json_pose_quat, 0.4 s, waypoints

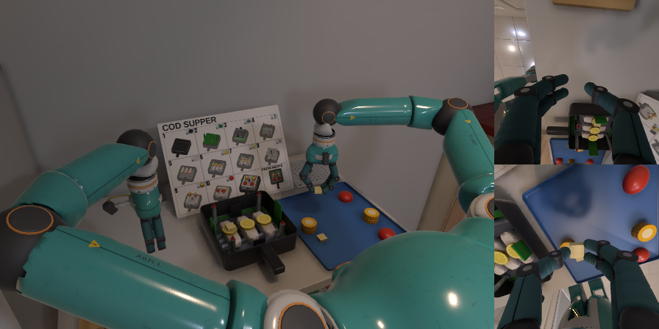R 498 -185 130, -1 0 -100, -42 -91 1, 19, tips 0 -18 145, 12 18 146, -12 18 146. L 467 305 164, 0 0 -100, 100 -8 0, 24, tips 0 20 145, 12 -20 147, -12 -20 146. Base. Camera -142 393 712, 75 -40 -52, -47 -88 0
{"right": {"position": [0.498, -0.185, 0.130], "rotation": [0.003, 0.977, -0.213, -0.004], "gripper": 0.019, "thumb": [0.000, -0.018, 0.145], "index": [0.012, 0.018, 0.146], "middle": [-0.012, 0.018, 0.146]}, "left": {"position": [0.467, 0.305, 0.164], "rotation": [0.001, 0.734, 0.679, -0.003], "gripper": 0.024, "thumb": [0.000, 0.020, 0.145], "index": [0.012, -0.020, 0.147], "middle": [-0.012, -0.020, 0.146]}, "base": [0.000, 0.000, 0.000]}

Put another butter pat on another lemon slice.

{"right": {"position": [0.524, -0.036, 0.128], "rotation": [0.001, 0.994, -0.105, 0.002], "gripper": 0.004, "thumb": [0.000, -0.010, 0.142], "index": [0.012, 0.013, 0.144], "middle": [-0.012, 0.012, 0.145]}, "left": {"position": [0.466, 0.305, 0.164], "rotation": [0.001, 0.735, 0.679, -0.003], "thumb": [0.000, 0.021, 0.145], "middle": [-0.012, -0.019, 0.146]}}
